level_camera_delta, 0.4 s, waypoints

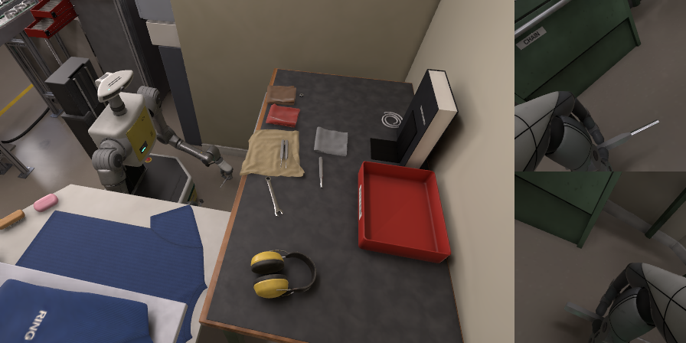R -304 1719 898, 4 100 6, 85 0 -53, 0, tips 18 39 122, 20 61 124, 7 48 70, -11 46 61. L -237 1720 1303, -3 100 -6, -91 0 43, 0, tips 18 -40 122, 19 -62 124, 7 -48 69, -11 -45 62. Base. Camera 1820, -1 78 62, 100 1 0

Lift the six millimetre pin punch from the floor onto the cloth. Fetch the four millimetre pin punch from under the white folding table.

R504499507501497500501t500505499i501495498m500500500r500500500 L503499497500499500500t499495498i501505498m500500500r500500500 B500500500
